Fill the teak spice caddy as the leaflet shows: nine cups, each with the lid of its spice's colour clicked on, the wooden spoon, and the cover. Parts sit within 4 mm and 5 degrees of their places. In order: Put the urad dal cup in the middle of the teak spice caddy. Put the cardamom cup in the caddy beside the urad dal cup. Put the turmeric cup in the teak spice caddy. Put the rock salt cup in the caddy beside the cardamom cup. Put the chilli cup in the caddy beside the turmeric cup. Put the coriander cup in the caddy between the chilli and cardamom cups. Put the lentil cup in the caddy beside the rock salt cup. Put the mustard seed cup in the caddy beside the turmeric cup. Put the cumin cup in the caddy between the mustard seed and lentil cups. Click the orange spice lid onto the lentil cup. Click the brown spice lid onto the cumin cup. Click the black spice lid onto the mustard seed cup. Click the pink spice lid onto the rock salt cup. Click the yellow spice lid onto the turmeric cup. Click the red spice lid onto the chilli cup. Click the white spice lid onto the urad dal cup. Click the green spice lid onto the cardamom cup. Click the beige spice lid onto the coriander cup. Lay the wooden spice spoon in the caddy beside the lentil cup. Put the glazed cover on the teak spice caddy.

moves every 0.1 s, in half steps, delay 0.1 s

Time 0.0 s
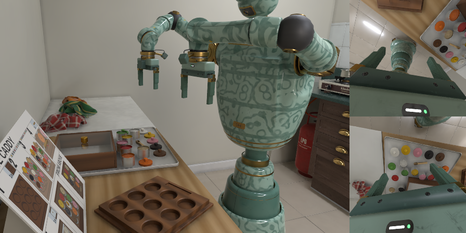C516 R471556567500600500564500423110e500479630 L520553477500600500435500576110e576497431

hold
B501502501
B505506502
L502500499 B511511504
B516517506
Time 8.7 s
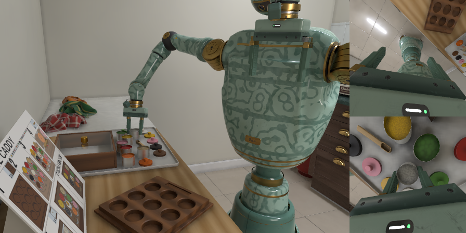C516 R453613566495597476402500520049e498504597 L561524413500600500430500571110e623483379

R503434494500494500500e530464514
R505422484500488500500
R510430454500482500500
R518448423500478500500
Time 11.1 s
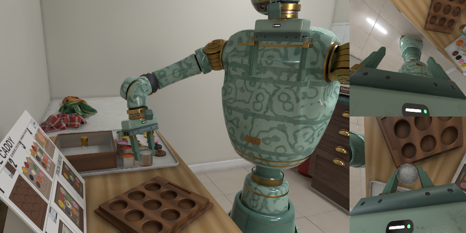C516 R480595450518597483429501430049e474548531 L561524413500600500430500571110e623483379

R525504394498476501500
R523510399498476501500
R521520412498478501500
R516528428498482501500
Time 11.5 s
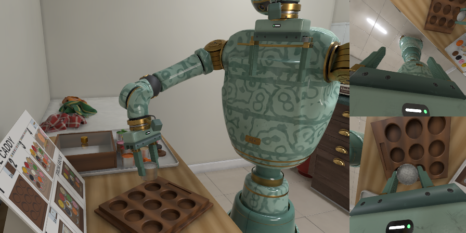C516 R484598429521597486442501418049e479547509 L561524413500600500430500571110e623483379

R510528451498488501500
R506524469498492501500
R502514487
R501506497
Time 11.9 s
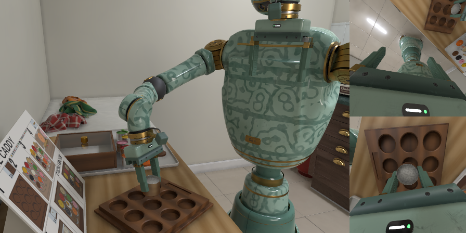C516 R486602421521597487448500415049e483547500 L561524413500600500430500571110e623483379

hold
hold
R502510499
R504522495
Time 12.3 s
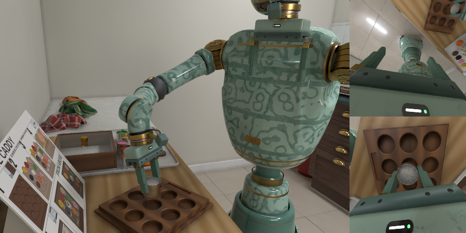C516 R486603421521597487448500415049e483547500 L561524413500600500430500571110e623483379

R505530493
R505530493
R503526496
R502524499
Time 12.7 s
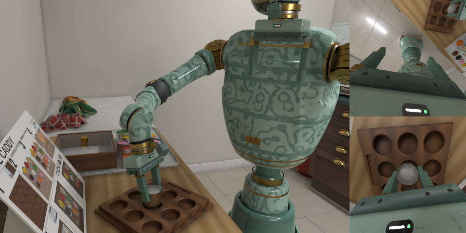C516 R487609420521597487448500415049e485549499 L561524413500600500430500571110e623483379

R500518500
R500516500
R500510500
R501508502
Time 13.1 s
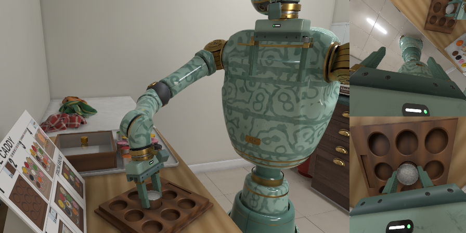C516 R487613420521597487448500415049e487551498 L561524413500600500430500571110e623483379

hold
hold
hold
R500500500
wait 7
R500500500500500500510
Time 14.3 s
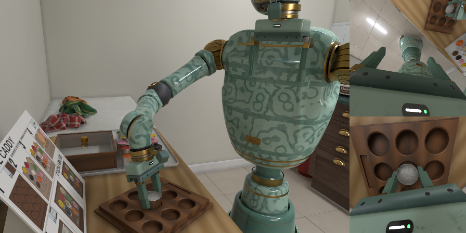C516 R487613420521597487448500415049e487551498 L561524413500600500430500571110e623483379

R500500500500500500509
hold
hold
R501494502
R501478502
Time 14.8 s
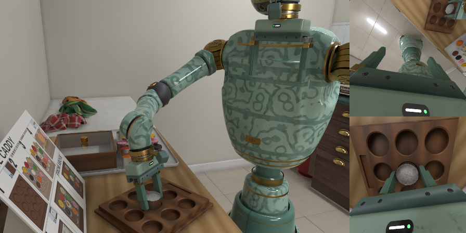C516 R487613420521597487448500415058e487551497 L561524413500600500430500571110e623483379

R499460503
R497436511501502502500
R494426526501504502500
R481438558502506504500
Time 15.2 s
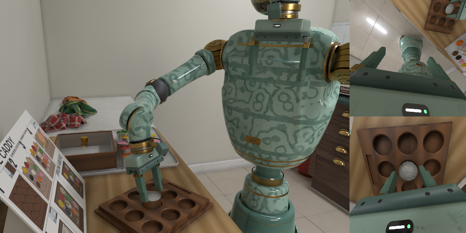C516 R486606420521597487447500415058e484548499 L561524413500600500430500571110e623483379

R470462588504508503512
R463480608504508503500
R463492613504508503500e471500604
R465498612505508504500e480500603
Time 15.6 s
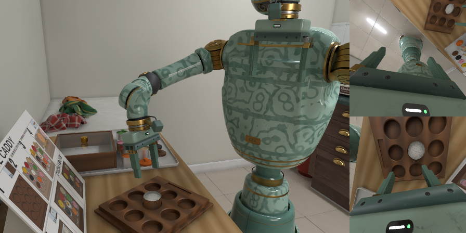C516 R481597436517598487443499418070e475544515 L561524413500600500430500571110e623483379

R465502612506508503500
R463502613506508503500
R460500612504508503500
R463500613504506503500
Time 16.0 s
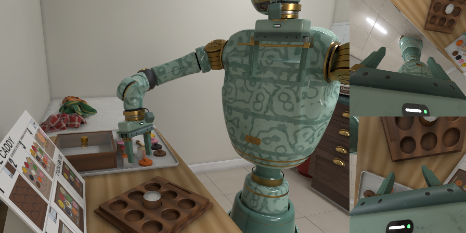C516 R472596462513599489438500422070e472542542 L561524413500600500430500571110e624483379

R463500613506506503500
R465500612506508503500
R462500611505508504500
R462500611505508504500
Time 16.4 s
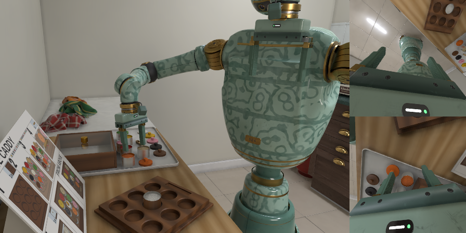C516 R464596485509599491434500425070e474535563 L561524413500600500430500571110e624483379

R462500611506508503500
R465500612505508502500
R464500610504508503500
R464500610505508504500
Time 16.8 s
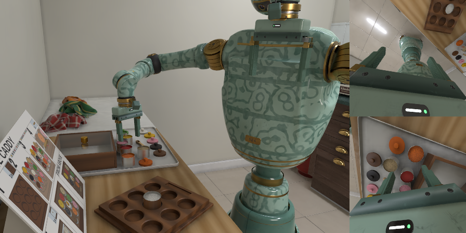C516 R457597508507600494430500429070e481526579 L561524413500600500430500571110e624483379

R464500610505508504500
R465500612506508503500
R464500610505508502500
R464502610504508503500
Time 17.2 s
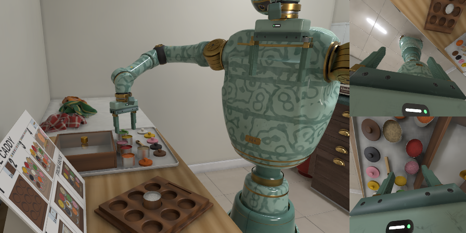C516 R450597528503600496426500433070e486519587 L561524413500600500430500571110e623483379

R466506606505506504500
R469510596505506504500
R476516578505506502500
R482520555
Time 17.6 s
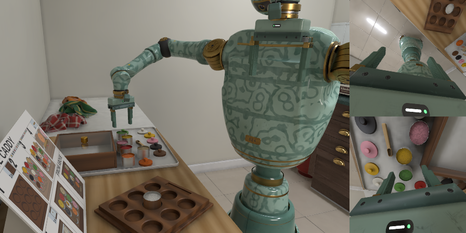C516 R442598550501600499423500436070e491512592 L561524413500600500430500571110e623483379

R488520533503502501500
R495512516
hold
hold
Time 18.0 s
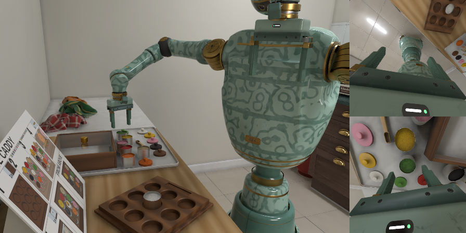C516 R439602558501600501421501438070e492511592 L561524413500600500430500571110e623483379

hold
R502510499
R502522499498500501500
R502536499
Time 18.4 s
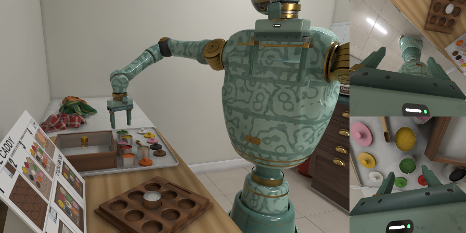C516 R440603558501600501421501438070e491512592 L561524413500600500430500571110e623483379

R502542499
R502540499
R502534499
R502526499
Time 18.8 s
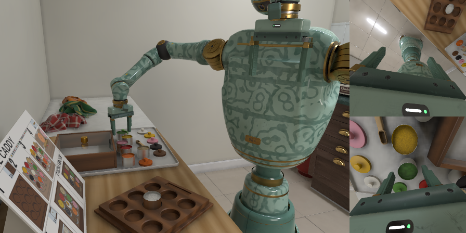C516 R440611558500600500421500438070e490515591 L561524413500600500430500571110e623483379

R501518502
R500512500
hold
hold
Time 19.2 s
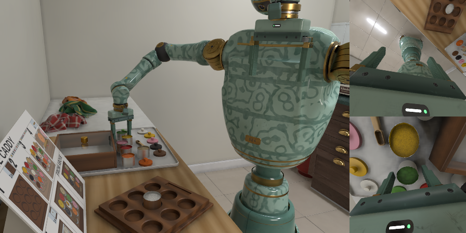C516 R440615558500600500421500438070e488518589 L561524413500600500430500571110e623483379

R501500502
R501500502500500500460
R501500502500500500460
R500498500500500500460
R500498500500500500490
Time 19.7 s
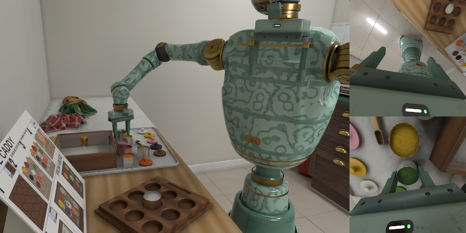C516 R440615558500600500421500438049e488518589 L561524413500600500430500571110e623483379

R500488500498500501490
R502468499498500501490
R502444499501498502500
R501422497502494499500
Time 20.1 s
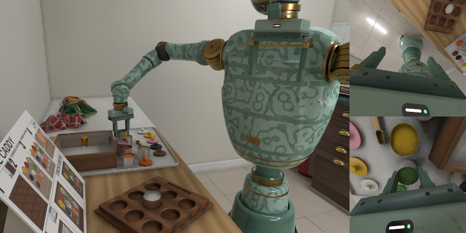C516 R440611558500600499421499438049e490514591 L561524413500600500430500571110e623483379

R505414479500490500500
R512418450500488500500
R520438423500486500500
R524462405499484498500
